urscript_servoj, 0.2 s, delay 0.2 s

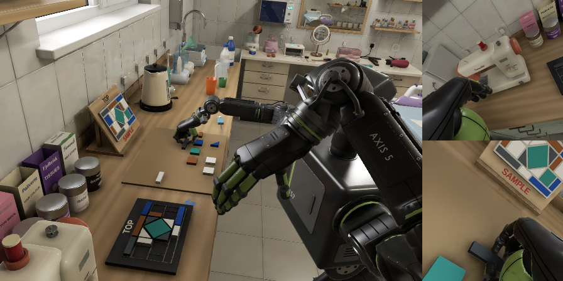R joints 117 116 -114 97 78 -55 2, 310 -637 13, 0 0 -100, 95 -32 0, 5, tips 18 32 106, 18 60 108, 7 44 66, -10 41 59, -22 40 54. L joints 144 51 -80 116 110 -105 69, 313 183 384, 0 0 -100, -100 0 0, 96, tips 15 12 123, 21 -106 124, 4 -106 125, -13 -107 122, -28 -104 102. Torso joints 389. Base. Camera 490 589 725, -21 -85 -48, -98 19 7
servoj([2.0371, 2.0287, -1.9856, 1.6874, 1.3595, -0.9582, 0.0285]) # right
rq_move(242) # right
set_thumb([0.018, 0.032, 0.106]) # right
set_index([0.018, 0.060, 0.108]) # right
set_middle([0.007, 0.044, 0.066]) # right
set_ring([-0.010, 0.041, 0.059]) # right
set_little([-0.022, 0.040, 0.054]) # right
servoj([2.5062, 0.8954, -1.4001, 2.0310, 1.9210, -1.8377, 1.1990]) # left
rq_move(0) # left
set_thumb([0.015, 0.012, 0.123]) # left
set_index([0.021, -0.106, 0.124]) # left
set_middle([0.004, -0.106, 0.125]) # left
set_ring([-0.013, -0.107, 0.122]) # left
set_little([-0.028, -0.104, 0.102]) # left
set_torso([0.389])
set_base([0.000, 0.000, 0.0000])

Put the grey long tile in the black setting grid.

servoj([2.0389, 2.0360, -1.9286, 1.8305, 1.2907, -1.0473, 0.1689]) # right
rq_move(255) # right
set_thumb([0.018, 0.040, 0.102]) # right
set_index([0.020, 0.051, 0.103]) # right
set_middle([0.007, 0.045, 0.063]) # right
set_ring([-0.010, 0.042, 0.057]) # right
set_little([-0.022, 0.042, 0.052]) # right
servoj([2.5062, 0.8967, -1.4000, 2.0308, 1.9210, -1.8380, 1.1977]) # left
set_base([0.000, 0.000, 0.0001])
